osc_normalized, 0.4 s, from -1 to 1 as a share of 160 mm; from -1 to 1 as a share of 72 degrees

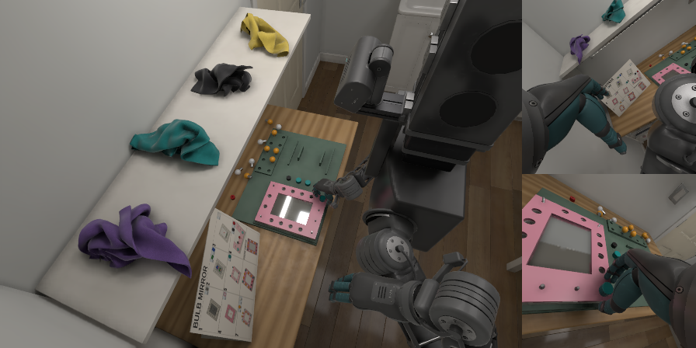R 251 -97 56, 0 0 -100, 89 -45 0, 46, tips 12 13 124, 24 74 126, 7 74 125, -10 40 66. L 71 374 574, 0 0 -100, -100 0 0, 96, tips 15 12 123, 21 -106 124, 4 -106 125, -13 -107 122. Base. Camera 159 537 1250, 28 -47 -84, -93 -36 -11

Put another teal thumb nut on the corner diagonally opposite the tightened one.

[0.002, 0.000, 0.014, 0.000, 0.000, 0.000, 0.16, 0.000, 0.000, 0.000, 0.000, 0.000, 0.000, 0.000, 0.000, 0.000, 0.000, 0.000, 0.000, 0.000, 0.000, 0.000, 0.000, 0.000, 0.000, -1.00, 0.000, 0.000, 0.000, 0.000, 0.000, 0.000, 0.000, 0.000, 0.000, 0.000, 0.000, 0.000, 0.000, 0.000, 0.000]
